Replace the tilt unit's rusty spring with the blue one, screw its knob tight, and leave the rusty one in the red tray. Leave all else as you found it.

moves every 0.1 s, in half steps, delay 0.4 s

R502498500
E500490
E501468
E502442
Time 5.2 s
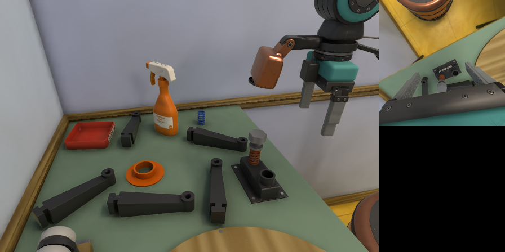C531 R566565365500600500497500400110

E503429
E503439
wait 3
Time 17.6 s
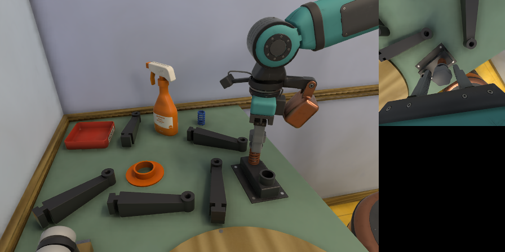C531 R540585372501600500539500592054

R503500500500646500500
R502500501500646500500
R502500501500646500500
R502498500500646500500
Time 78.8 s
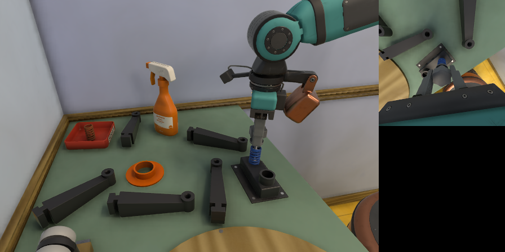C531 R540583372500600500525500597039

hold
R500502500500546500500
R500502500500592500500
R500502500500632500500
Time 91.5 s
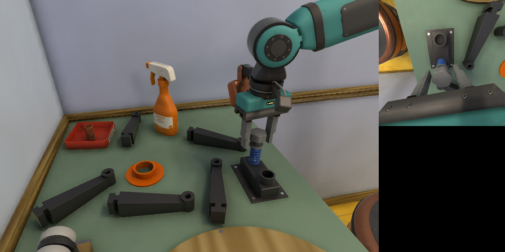C531 R540585373500600500416500446054

R502498499500354500500
R502496500498354500500
R502496500498356500500
R502496501500356500500
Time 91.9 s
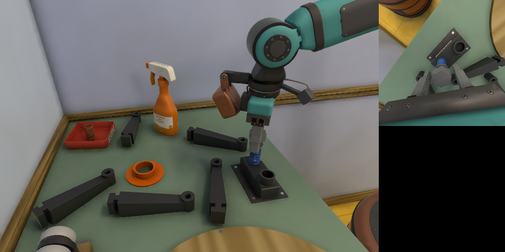C531 R540585372500600500484500401054

R502498501500354500500
R503498500500354500500
R503498501500354500500
R502498499500354500500
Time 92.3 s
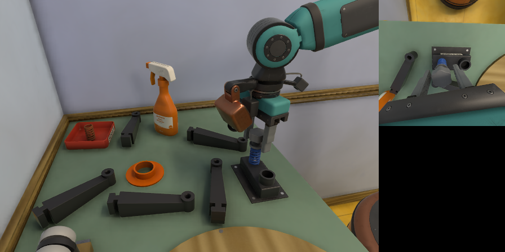C531 R540585372500600500562500422054

R502498500500354500500
R500498500500354500500
R502498500500354500500
R502498501500354500500
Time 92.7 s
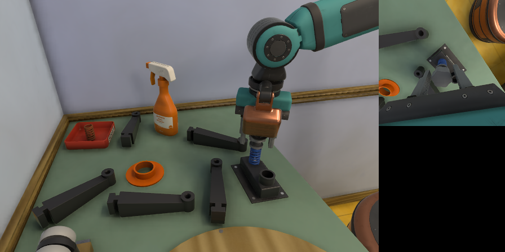C531 R540585373500600500600500494054

R503498500500362500500
R502498499500402500500
R502498499500446500500
hold
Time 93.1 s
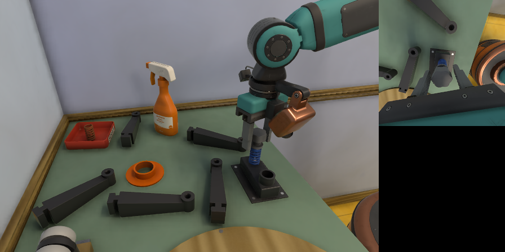C531 R540585373500600500572500570054

R502496499500496500460
R502496500500500500460
R500496500500500500460
R500498500502500500490
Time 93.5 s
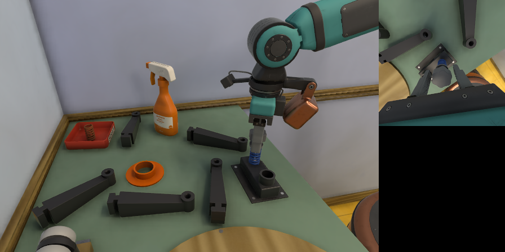C531 R540585372500600500525500597054

R500498500502500500490
R500498500500502500490
hold
hold
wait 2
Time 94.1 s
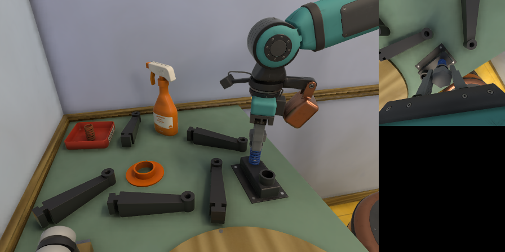C531 R540585372500600500525500597040

hold
R500498500500546500500
R500498500500592500500
R500498500500632500500
R500498500500644500500
R501498502500646500500
R501498501500648500500
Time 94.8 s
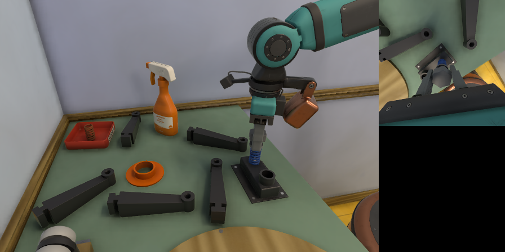C531 R540585372500600500535500594040

R502498501500648500500
R502498501500648500500
R502498500500646500500
R502498500500646500500
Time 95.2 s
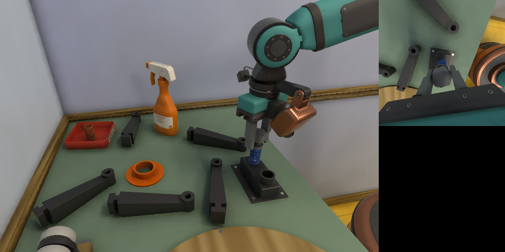C531 R540585372500600500592500540040

R502498499500646500500
R503498501500646500500
R501498501500646500500
R502498501500646500500
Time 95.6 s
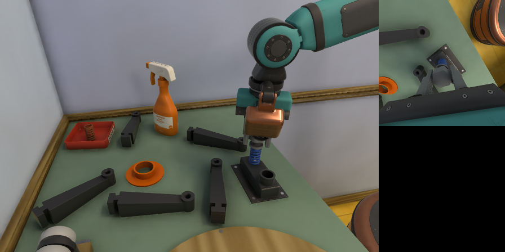C531 R540585372500600500591500458040

R502498501500646500500
R502498500500646500500
R502498500500646500500
R502498500500646500500
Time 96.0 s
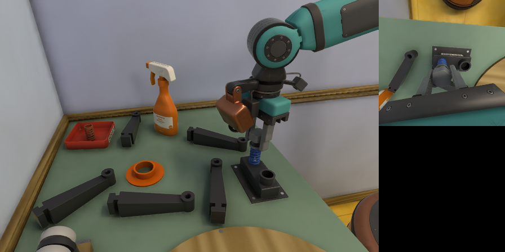C531 R540585373500600500530500405040

R502498499500646500500
R502498499500646500500
R501498499500646500500
R502498501500646500500
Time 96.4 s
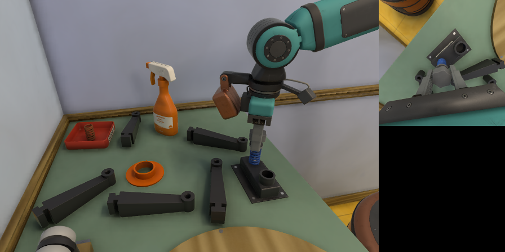C531 R540585373500600500441500420040

R502498501500646500500
R502498500500646500500
R502498500500646500500
R502498499500646500500
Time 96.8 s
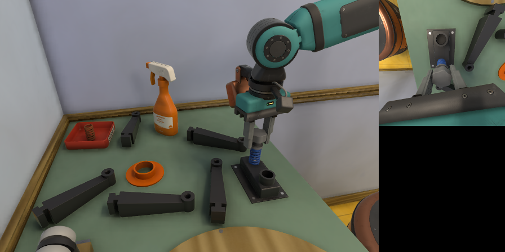C531 R540585373500600500402500480040

R502498499500646500500
R500498500500638500500
R500498500500600500500
R500498500500554500514
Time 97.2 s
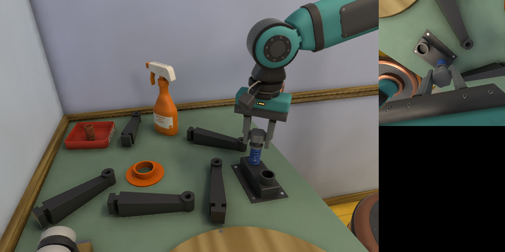C531 R540585373500600500426500567040

hold
hold
hold
R502496500500492500500
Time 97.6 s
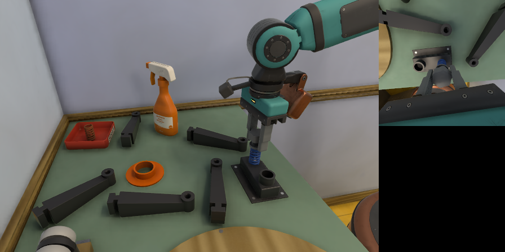C531 R540585373500600500480500598052

R502498500500454500500
R502498500500410500500
R502498500500372500500
R503498499502358501500
